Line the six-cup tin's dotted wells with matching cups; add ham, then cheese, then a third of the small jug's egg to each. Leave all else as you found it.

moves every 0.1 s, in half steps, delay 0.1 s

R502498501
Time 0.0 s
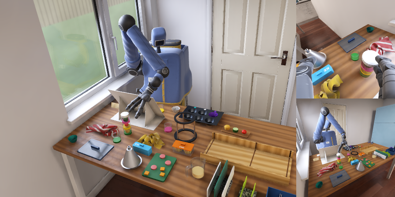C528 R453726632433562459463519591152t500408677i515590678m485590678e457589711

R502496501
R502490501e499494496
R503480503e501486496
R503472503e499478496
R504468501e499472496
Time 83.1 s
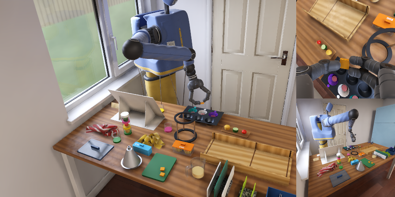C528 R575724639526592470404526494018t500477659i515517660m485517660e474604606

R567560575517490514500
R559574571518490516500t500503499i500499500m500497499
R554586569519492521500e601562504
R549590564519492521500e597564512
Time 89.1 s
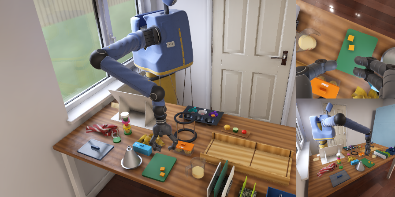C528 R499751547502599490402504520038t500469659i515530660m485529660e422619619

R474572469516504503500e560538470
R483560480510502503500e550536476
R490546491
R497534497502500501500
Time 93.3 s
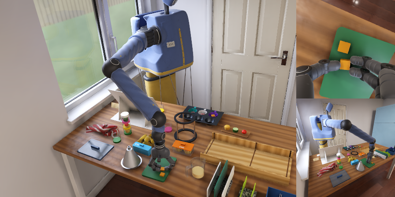C528 R494776541501600500403501522021t500476658i515520660m485519660e434631613

R509442519492500500500
R516424530488498498500
R523408541484496497500
R530396551478496497500e440458531
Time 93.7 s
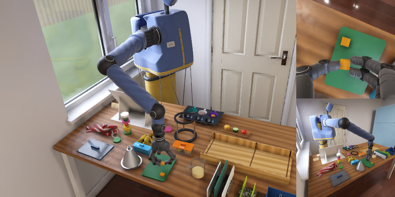C528 R496765544501600494402502522021t500476658i515520660m485519660e427626617

R535392563473496498500e434460536
R541390571471496497500e436472539
R544394574472496495500e447474534
R546412581476494497500
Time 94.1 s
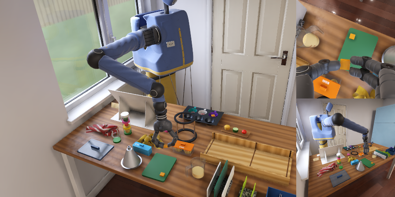C528 R505739558505596471402510517021t500476658i515520660m485519660e409616627

R551422585480494496500
R557442591485492495500
R563460601490492497500e513484493
R567476609497492497500e531482482
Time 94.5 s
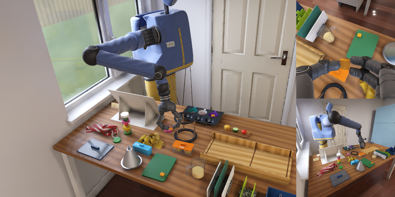C528 R516723577510590458402515510021t500476658i515520660m485519660e408612628

R572488613501490496500e539488477
R574498613505490497500e554490469
R579500611505490497500e573486462
R586500607505490497500
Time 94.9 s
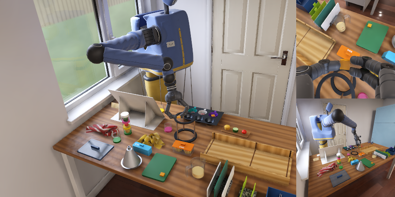C528 R530721598515590458402518504021t500476658i515520660m485519660e417609623

R592498602506490495500
R596498595506488495500e600490462
R602500590506488494500e605488466
R603502587508490494500e610494470
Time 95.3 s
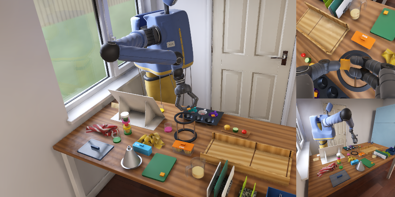C528 R553721622522590463402521495020t500476658i515520660m485519660e448604611

R595508584508490496500e615502475
R586520588510490501500e613510479
R571534589513490504500e607520485
R555546591515492507500
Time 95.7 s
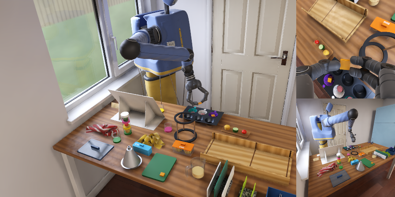C528 R571724638525592469403523491020t500476658i515520660m485519660e470604607

R540560594517494512500
R526574596518494516500
R518582596521494519500e594562502
R513586592521494519500e584566505
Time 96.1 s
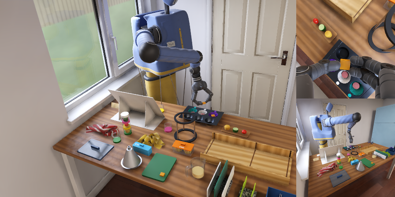C528 R581740661516597483402514488020t500476658i515520660m485519660e502615606

R510584583517496518500
R510578570514496515500
R508572555513496511500
R505560539510498507500
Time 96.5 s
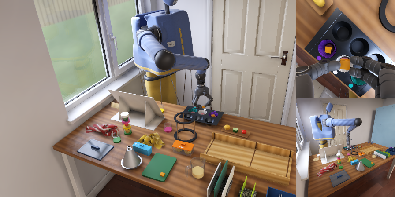C528 R583757677504600495401504486020t500476658i515520660m485519660e516627607

R501546523
R503532511502500501500
R500522506
R501510503
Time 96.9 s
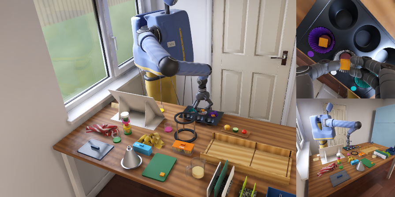C528 R583769682501600500401501485020t500476658i515520660m485519660e519638609

R501502503500500500500
hold
hold
Rt500501499m500499500
R501496503t500501500i500499500m500499500
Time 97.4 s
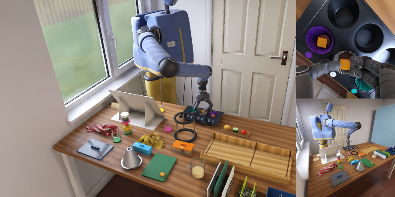C528 R583770682501600500401501485021t500476658i515520660m485519660e519639609

R501494503t500498500i500502500m500502500e498492499
R501494503t500497500i500503500m500503500
R501494503t500495501i500505500m500504500
R499492502t500493500i500509500m500509500
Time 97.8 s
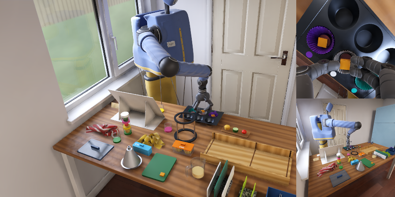C528 R583769682501600500401501485024t500475659i515521660m485521660e520637609

R500484500t500496500i500507500
R499474496498500499500
R498460485495502496500m500502500
R496448474494502494500
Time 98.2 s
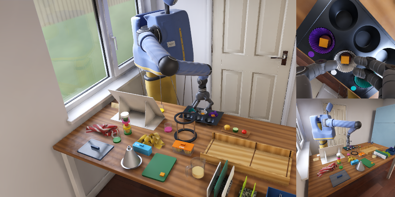C528 R583765681501600499401501485038t500469659i515529660m485529660e518633608

R494434458490504491500
R492422445487504488500e437434489
R490412430484504484500e420426488
R489408421483506482500e404430491
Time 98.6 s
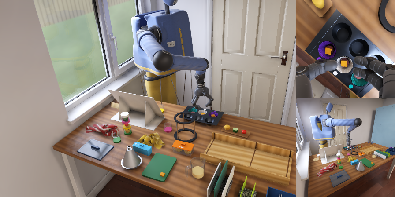C528 R582750670510599491401509487038t500469659i515529660m485530660e505619606

R489408415481508481500e397436495
R483420415481508481500e391452499
R473426412482508484500
R462438413483510488500
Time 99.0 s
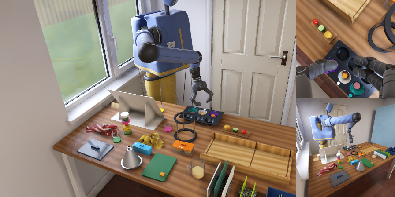C528 R579733653522595479402520491038t500469659i515529660m485530660e488609605

R449454417485512493500
R436464417489512496500e371490516
R421480419492512500500e365502523
R411490418493514502500e368514528
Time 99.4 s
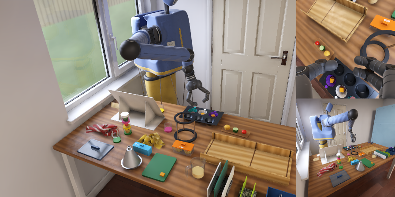C528 R566722630525591466403526497038t500469659i515529660m485530660e455604609

R408496419494514505500e375518532
R409496415496514505500e379518538
R414496412497516503500e389518541
R418496407495516503500e399520542
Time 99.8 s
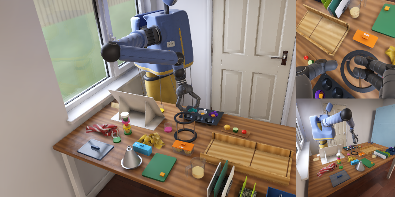C528 R545721611519590462403523507038t500469659i515529660m485530660e429607617

R423498405495514503500e414516540
R429498400497512503500
R432496395497514503500
R435498392495514503500
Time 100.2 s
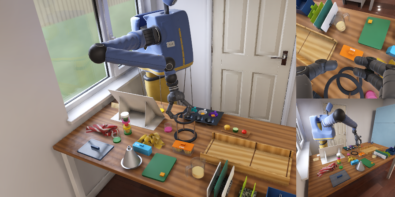C528 R527722589513590459404522516038t500469659i515529660m485530660e413611625

R439502393497512501500e462516522
R440512397502512501500e474512515
R443526402508512502500e490512505
R448538406514512502500e508512494
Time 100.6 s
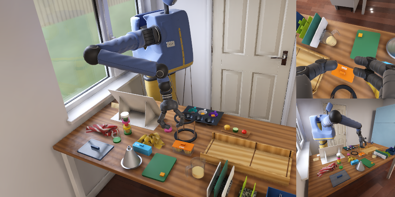C528 R515723567509590458405520524038t500469659i515529660m485530660e408612628

R453554410520510502500
R455568417526510504500
R457578422529508503500
R463584430530508503500
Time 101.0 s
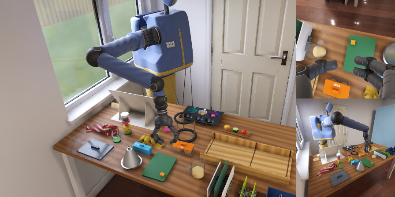C528 R502738545503597476407512536038t500469659i515529660m485530660e417617622

R468582442526506504500
R475578452522506503500e588538459
R481570467516504501500e574538464
R488560477510502501500
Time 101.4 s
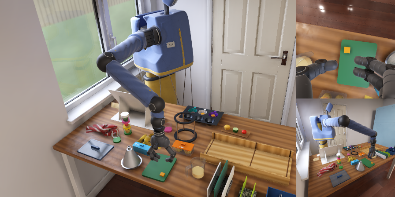C528 R495755534501600495409503541038t500469659i515529660m485530660e431622615

R492548491
R498534499499502502500
R499520502
R501512503
